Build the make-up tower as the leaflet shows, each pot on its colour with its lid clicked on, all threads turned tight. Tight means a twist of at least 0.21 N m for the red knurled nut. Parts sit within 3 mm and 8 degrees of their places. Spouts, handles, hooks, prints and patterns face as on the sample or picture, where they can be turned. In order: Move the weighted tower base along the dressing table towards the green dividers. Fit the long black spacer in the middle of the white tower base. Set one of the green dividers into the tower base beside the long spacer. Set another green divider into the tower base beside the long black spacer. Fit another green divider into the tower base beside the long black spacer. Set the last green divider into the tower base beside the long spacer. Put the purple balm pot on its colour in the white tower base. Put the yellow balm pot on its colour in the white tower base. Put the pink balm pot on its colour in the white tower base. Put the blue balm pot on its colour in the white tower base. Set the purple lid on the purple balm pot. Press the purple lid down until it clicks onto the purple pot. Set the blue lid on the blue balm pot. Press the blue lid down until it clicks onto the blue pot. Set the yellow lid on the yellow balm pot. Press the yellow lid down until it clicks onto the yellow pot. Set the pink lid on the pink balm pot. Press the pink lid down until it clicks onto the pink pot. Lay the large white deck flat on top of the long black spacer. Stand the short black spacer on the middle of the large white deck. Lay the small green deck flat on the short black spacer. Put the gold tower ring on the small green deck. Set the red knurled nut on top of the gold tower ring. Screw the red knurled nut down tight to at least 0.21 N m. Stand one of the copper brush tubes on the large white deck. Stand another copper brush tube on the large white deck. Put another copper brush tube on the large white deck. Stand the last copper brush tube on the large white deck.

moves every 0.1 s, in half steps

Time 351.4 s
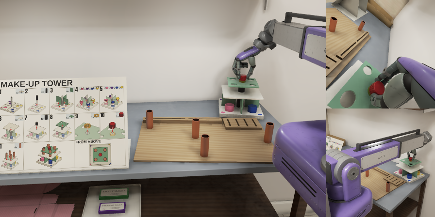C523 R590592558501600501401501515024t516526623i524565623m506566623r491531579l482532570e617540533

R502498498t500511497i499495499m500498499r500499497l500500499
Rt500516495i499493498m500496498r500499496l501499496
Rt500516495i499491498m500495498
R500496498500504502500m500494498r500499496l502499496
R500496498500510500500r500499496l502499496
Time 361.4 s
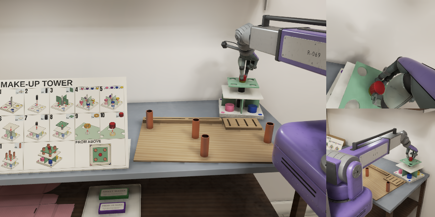C523 R590592558498600500556501583022t514528622i524565623m506566622r492528565l483531557e584541508

R504498499499618496500
R504498497497618496500
R502498498498618498500
R504498497498620500500
R502496498496590499500t502508498i499495499m500497499r500500499
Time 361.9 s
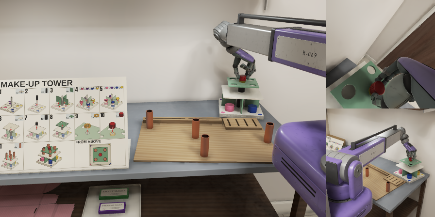C523 R590592558499600502600501494022t515528622i524565623m506565622r493529564l483531557e570541530

R502496498496538499500t501500500i500501500m500499500r500500501l500500501
R504498497496478501500t500499500m500501500r499500500l500500501
R504498497498426500500i500501500r500500499l501500500
R502498498500396500500t500499500i500501500m500501500r500500499l500500499
R502498498500384500500m500501500
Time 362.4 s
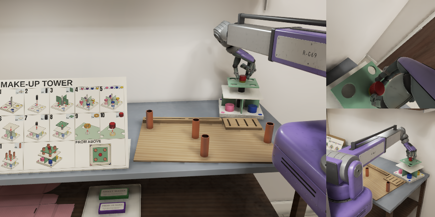C523 R590592558499600500598501518026t515526622i524567623m506567623r493529565l483531557e571541525

R502498498500382500500t500498500i500503500m500503500
R502498498502382500500i500502500
R502498498502382500500m500501500l500500501
R502498498502384500500i500502500r500500503l500500502
R502496498502384502500t500501500r499500503l500500508
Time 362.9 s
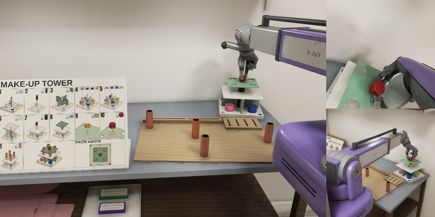C523 R590592558500600499544501590030t515524622i524569623m506569623r493529564l483531556e588541506

R502496498500384502500m500501501r499501509l500501511
R502496500500382502500i499500500l500500506
R502498500501382504500m500501500
R502498500501384504500r500501503l500501502
R502498500501382504500r500501503
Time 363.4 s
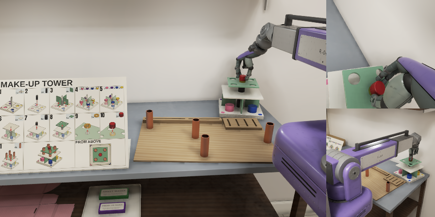C523 R590592557501600499440501580031t515525622i523570623m506570623r492530574l482531565e610541513

R500496500501380504500t500505500i500495500m500495500r499501504l500501506
R500496500500382502500t500506500i500493500l500501505
R502496500498406502500t500503500i500493500m500495500
R502496500498448502500t499501499i500493499m500495500
Rt500507498i500496499m500498499
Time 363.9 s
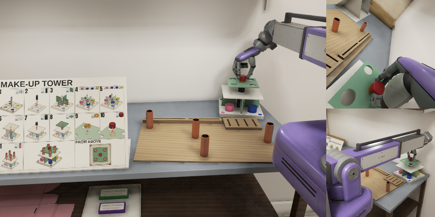C523 R590592558500600501400500510025t516526623i524565623m506566623r491531579l482532570e617541533

Rt500513496i499494499m500497498r501499497l501500498
R502498498t501518494i499493498m500495497r501499496l501499496
Rt501520493i498490498m500492497l502499496
Rt502529489i498484496m500487495r500499496l501499496
Rt503533485i497481494m500484493r500499496l501499496
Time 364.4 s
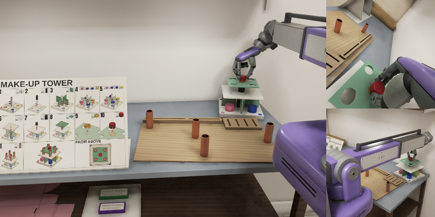C523 R590592558500600500400500509022t516528622i524565623m506565622r492530575l483531566e617541534

Rr500499496l501499496
Rt504533484m499484493r500499496l501500496
Ri497482495r500499496l501500496
hold
Rr500499496l500500497
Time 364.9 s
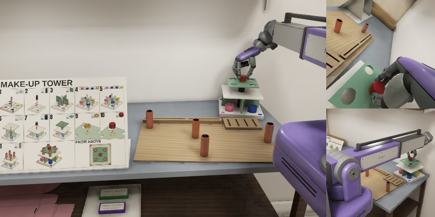C523 R590592558500600500400500508021t516529622i524564623m506565622r492528569l484531559e617541534

hold
Rr500500496
R500496498500510500500
R500496498500530500500
R500496498500544500500i497481494r500500497
R500496498500550500500
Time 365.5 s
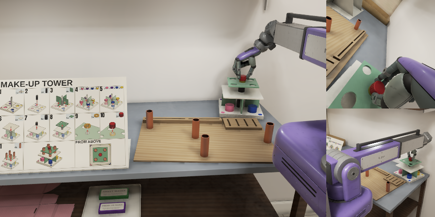C523 R590592558500600499403500525021t515529622i524564623m506565622r492528566l483531557e617541529

R500496498502550500500
R500496498502550500500
R500496498502548500500
R500496498500550500500
R500496500500550500500t508534485i496483495
